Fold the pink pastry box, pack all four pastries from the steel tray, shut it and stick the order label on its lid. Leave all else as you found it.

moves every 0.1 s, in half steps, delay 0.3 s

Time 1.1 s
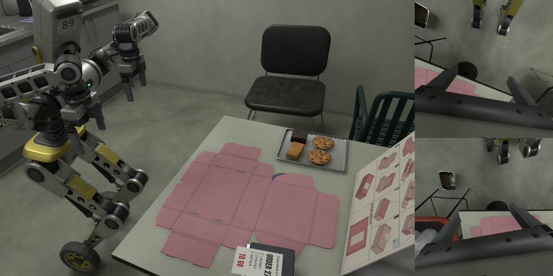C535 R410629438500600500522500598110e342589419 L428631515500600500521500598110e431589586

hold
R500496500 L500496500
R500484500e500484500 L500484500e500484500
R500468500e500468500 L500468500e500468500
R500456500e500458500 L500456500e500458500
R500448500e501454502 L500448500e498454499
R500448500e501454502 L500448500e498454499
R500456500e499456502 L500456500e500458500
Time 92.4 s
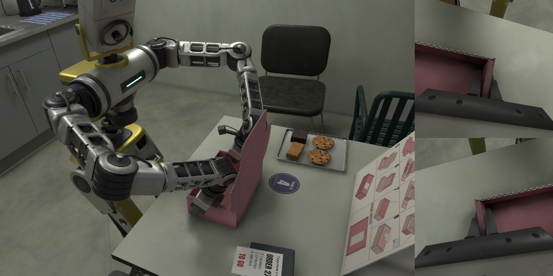C535 R480687421457588519541500591009e447611377 L506688475456588519542501591012e523607528

R497530497
hold
hold
R497532497508502515510
R497534495508502515503
R495534494506502516500
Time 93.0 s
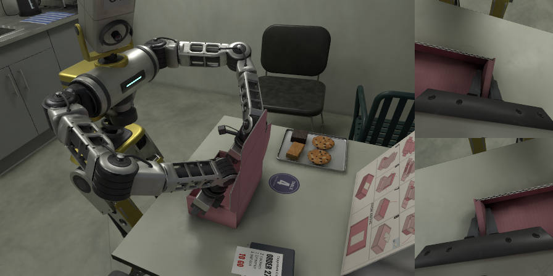C535 R480688421457588519541500591010e447612377 L506688475456588519542501591012e523607527

hold
hold
hold
hold
R500508494502500509513 L493510508508500509513
R506482495495500494515 L497486503502500494515e502472509
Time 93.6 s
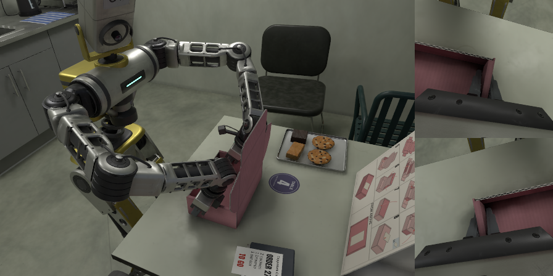C535 R481689421460589519542499591013e447612377 L506688475456588519542501591012e523607527

R507450498492500485500 L498456499494500484500
R502424499489500476500 L503426497489500476503
R501414496489504474500e465436477 L506414500487498473500
R500410492492510477504e459438477 L512412508488496471507
R496426486502520486500 L530434532494488473500
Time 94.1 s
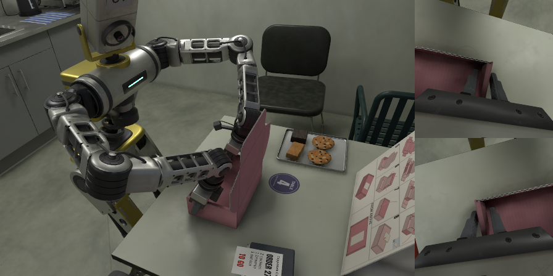C535 R482682420470594514541500591028e444607374 L506682475466593516542500591030e523601530

R494452479509530497500 L550464557498478479508
R497472476513534504500 L565488570501472482500
R499482477517534507500 L573502570501470484507e484490568
R497486476517534507500 L580510562503468484500
R497488476517534507504 L586512547503468484508
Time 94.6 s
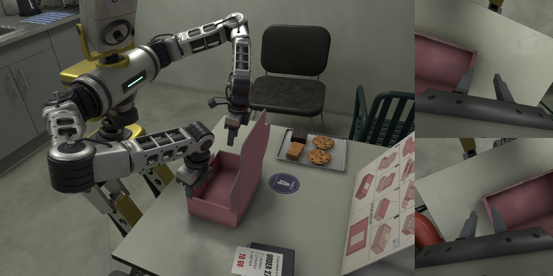C535 R481663416486598517557494582032e432595367 L514665483488599507530497595045e521586545

R497488476517534507500 L592516534503468482500
R497488476517534507500 L596520523503468482508
R499486475517534507500 L600522516503468482500
R499486475517532507500 L602524510503468484508
R501486475517532507500 L605524505503468484500
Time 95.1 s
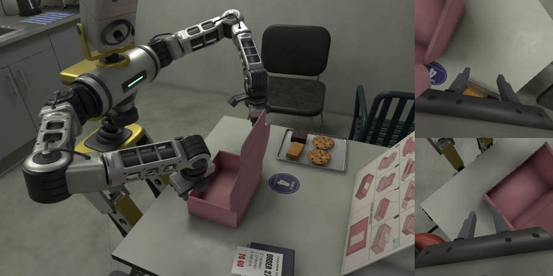C535 R481659411487593534578488561036e422596363 L535667496500600507503493600060e518586557

R501488475517534507503 L606522503501470482508
R504488474517534507500e472500496 L604522502501470482500e515536457
R506486473515534507500 L604524502503468482508e511538449
R511486470515534507500 L604526502503468482500e511540435
R514488469517532507503 L596522500501472482500e509536430
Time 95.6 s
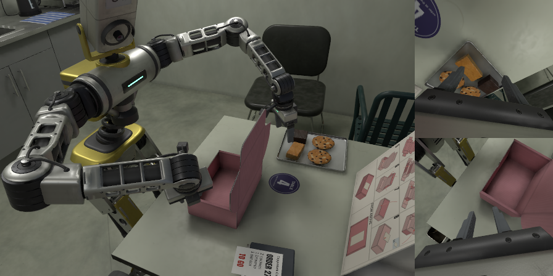C535 R480654403496585553595486529039e413599361 L565673499514598512470493595084e521591550

R518490468517532507500 L559512499500484487500e505524456
R523492467517534507500 L521504498499494496500
R536492463517534505500
R548496458517534505500
R565498453517532507500
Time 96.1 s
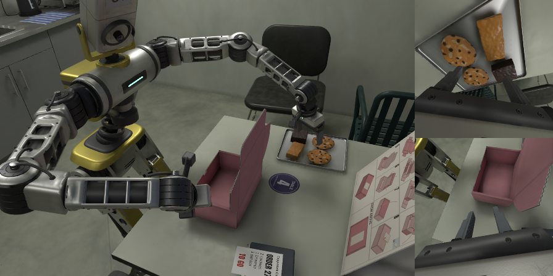C535 R484651396508577563600491499042e408599360 L586678500522596518448496585092e523600535

R571500453515530507503
R547502470509520505500
R516502490
hold
hold
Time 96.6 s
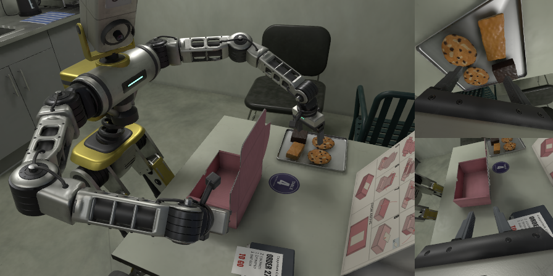C535 R499650384525567570594500466045e415602361 L587678500522596518448496585092e523601535

hold
R500500500
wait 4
R498498501
hold
hold
hold
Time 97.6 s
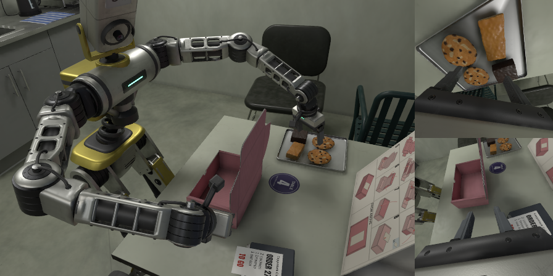C535 R500649383526567570594500465045e416602361 L587678500522596518448496585092e523601535

B501500498
B507500488
B515500475
R499502496 L501502496 B518500470
R499502498 B512500479
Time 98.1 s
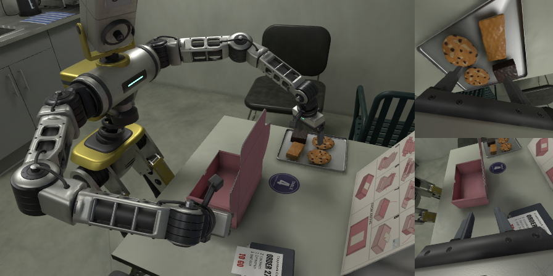C535 R499649383526567570594500465045e416602361 L587678499522596518448496585092e524601534

R499498502 L499500504
L498498506
hold
hold
hold
